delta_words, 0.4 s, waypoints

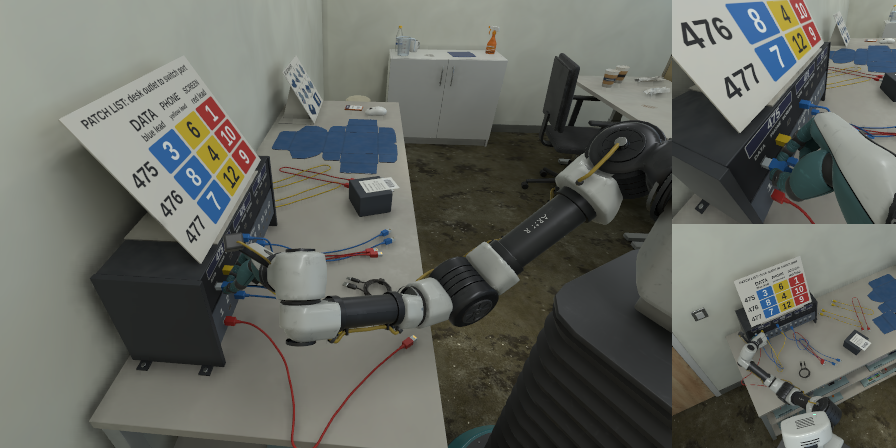R -200 501 509, -68 73 3, -4 -7 100, 2, tips 17 35 124, 16 59 125, 7 45 62, -10 43 56, -22 42 51. Base. Camera 683, 0 58 81, 100 0 0

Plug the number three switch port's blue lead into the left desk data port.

R right 1 down 1 tipaway 0 close 2t503523491i504479491m500500500r500499501l500500500 B500500500
